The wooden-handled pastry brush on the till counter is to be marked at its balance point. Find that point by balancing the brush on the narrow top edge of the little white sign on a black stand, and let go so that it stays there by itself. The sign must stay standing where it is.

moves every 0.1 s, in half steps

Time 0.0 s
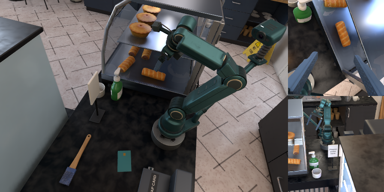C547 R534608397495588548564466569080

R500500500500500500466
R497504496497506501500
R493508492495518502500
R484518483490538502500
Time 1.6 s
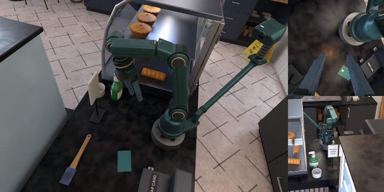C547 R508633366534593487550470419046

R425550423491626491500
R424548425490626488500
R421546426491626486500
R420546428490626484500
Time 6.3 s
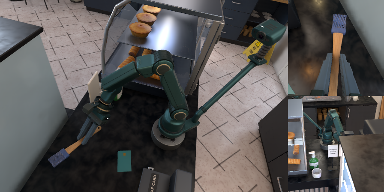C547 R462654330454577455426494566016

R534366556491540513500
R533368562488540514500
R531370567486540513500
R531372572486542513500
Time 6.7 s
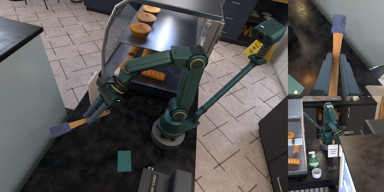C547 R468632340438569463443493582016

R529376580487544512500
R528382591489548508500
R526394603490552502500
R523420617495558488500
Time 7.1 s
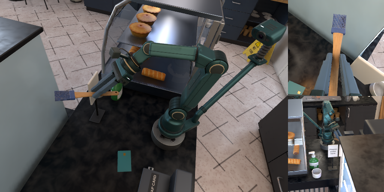C547 R472613355428565477467497594016

R521448625498560474500
R519480613501552467500
R514500590504540466500
R509508556503526477500
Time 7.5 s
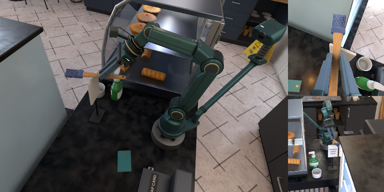C547 R475610372436577495493500600016

hold
hold
R500500504501502498500
hold
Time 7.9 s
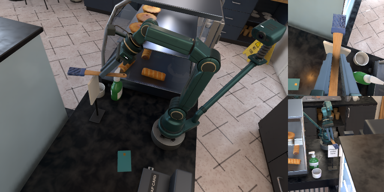C547 R476610374439579498497500600016

hold
hold
R496510500
R493518501
R493524501
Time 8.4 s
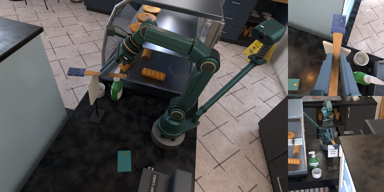C547 R475611374439579499497499600016

R495520502
R496516500
R497512501
hold
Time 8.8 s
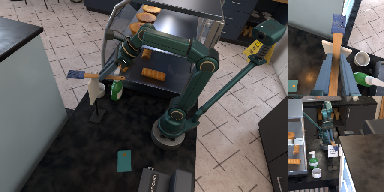C547 R474614374439579499497500600016

R500504500
hold
hold
R500500500498500499514
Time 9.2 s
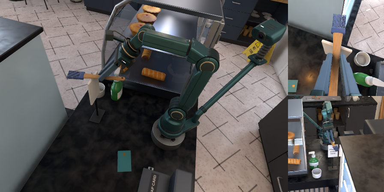C547 R474615374439579498497500600021

hold
R500500500
hold
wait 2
R507482499499500506520
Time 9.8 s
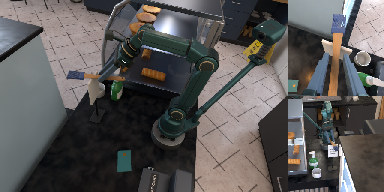C547 R474615374439579498497500600030

R515462501501500512500
R529438501501500516500
R540420500500500518500
R551412501500500518500
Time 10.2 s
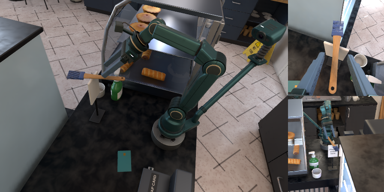C547 R479605374432574498497500600050

R556414500500500513500
R554426501500500509500
R545442500
R530464499
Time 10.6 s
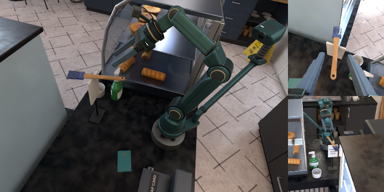C547 R488593374428570498497500600050

hold
hold
hold
hold
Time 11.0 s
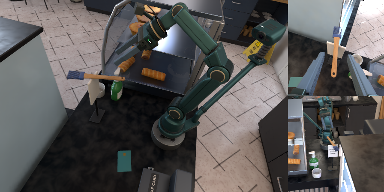C547 R489592374429570498497500600050

hold
hold
hold
hold
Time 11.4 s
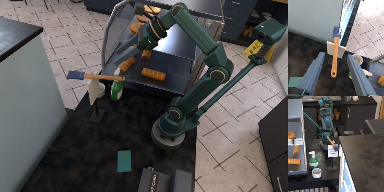C547 R489592374429570498497500600050

hold
hold
hold
hold
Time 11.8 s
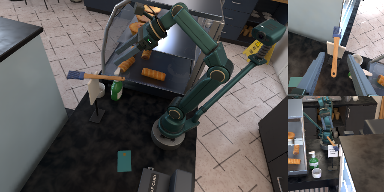C547 R489592374429570498497500600050

done
